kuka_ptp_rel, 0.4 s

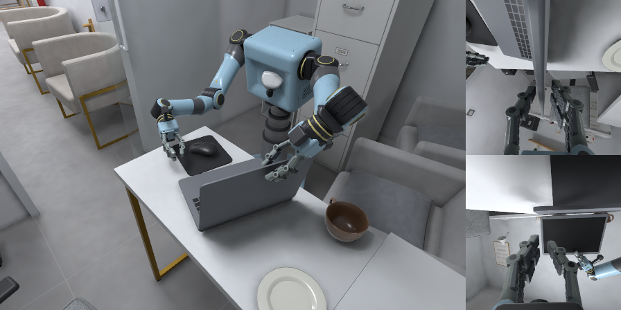R joints 63 -17 57 54 -68 119, 728 122 881, 34 91 -25, -94 35 0, 14. L joints 89 35 51 47 -110 -25, 683 477 1016, 49 -41 -77, 35 90 -25, 27. Torso joints 232. Camera 1110 785 1484, -54 -56 -63, -73 69 1

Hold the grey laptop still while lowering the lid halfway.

R: PTP_REL {A1 -0.02, A2 0.01, A3 0.05, A4 -0.01, A5 -0.02, A6 0.02}
L: PTP_REL {A1 4.11, A2 -4.49, A3 -7.95, A4 -6.26, A5 9.72, A6 -2.13}
